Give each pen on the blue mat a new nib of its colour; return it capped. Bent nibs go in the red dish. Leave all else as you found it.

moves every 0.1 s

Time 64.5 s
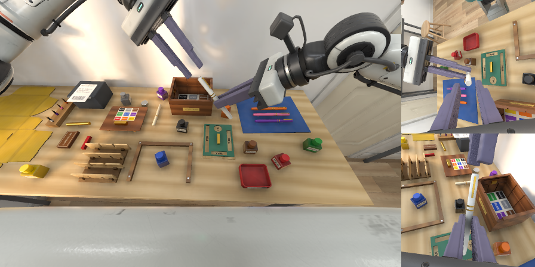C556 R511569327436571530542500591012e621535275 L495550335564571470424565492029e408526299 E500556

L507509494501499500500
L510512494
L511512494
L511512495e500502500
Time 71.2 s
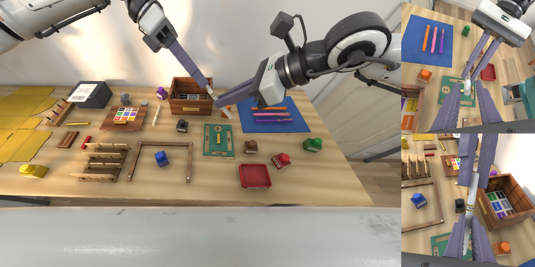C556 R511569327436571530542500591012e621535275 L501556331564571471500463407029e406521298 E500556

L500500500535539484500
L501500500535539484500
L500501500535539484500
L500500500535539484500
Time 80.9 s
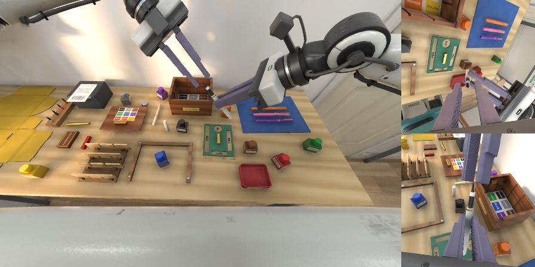C556 R511569327436571530542500591012e621535275 L501556332564571470576448538026e407515297 E500556

L510512495
L505505498
L501501499
hold
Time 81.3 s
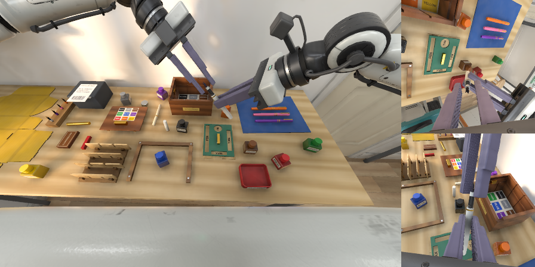C556 R511569327436571530542500591012e621535275 L504559330564571470576448539026e407516298 E500556

hold
L500500501500500500474
hold
L500500500
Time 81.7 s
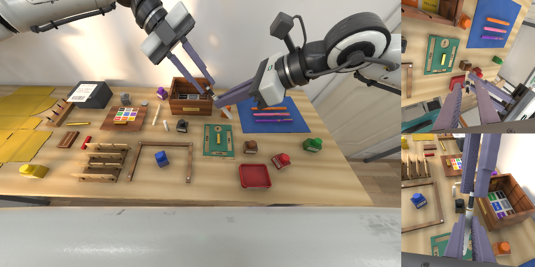C556 R511569327436571530542500591012e621535275 L504559330564571470576448539026e407516298 E500556

hold
hold
hold
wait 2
L497497501
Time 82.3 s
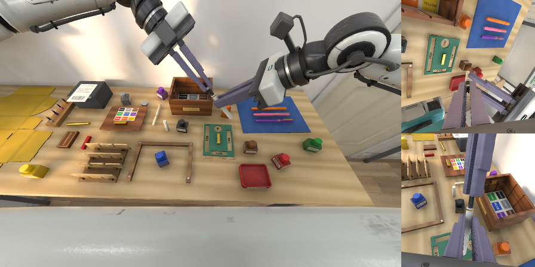C556 R511569327436570530542500591012e621535275 L504559330564571470576448539008e407516298 E500556

L492491504
L485484507
L482480508
R505500500 L490486500502502501500
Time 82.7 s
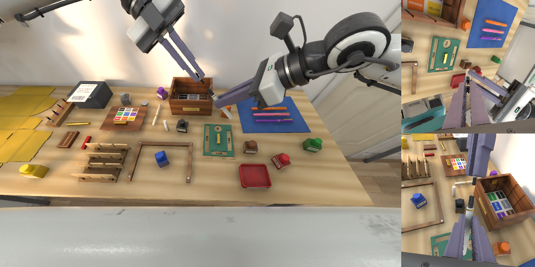C556 R511569327436571530542500591012e621535275 L499553333564571471576448539008e406514297 E500556

R513500500 L506497486506505505500
R524500500 L521507474509506507500
R535500500 L530515468510507508500
R542500500 L532519467510507508500
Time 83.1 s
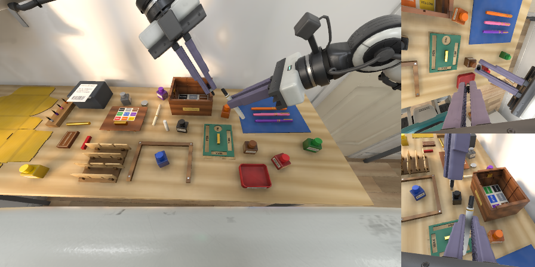C556 R524569327436570530542500591012e627535266 L507556321553581475585452524008e409509296 E500556

R545500500 L532519467511508508500
R545500500 L532518467511508507500
R543500500 L533518467510507507500e532480501
R537500500 L533519467510507508500
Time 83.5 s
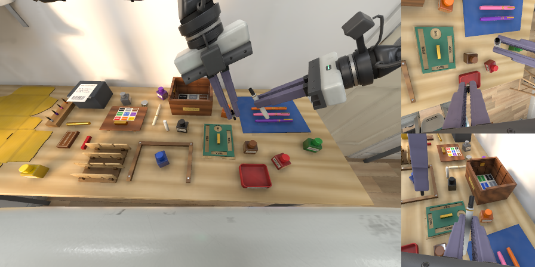C556 R541569327436570530542500591012e633535251 L520563309542589482591459508008e420501297 E500556

R528500499 L532518467510507508500
R517500500 L532518468510507507500
R507500500 L531520468510507507500
L530524470510507507500
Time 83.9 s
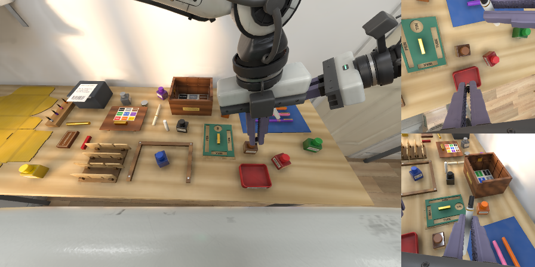C556 R549569327436571530542500591012e635534246 L536573293528596494595472491008e440493295 E500556

L529528472509507506500
L523535478507505505500
L515543486504503503500
L508545493502502501500
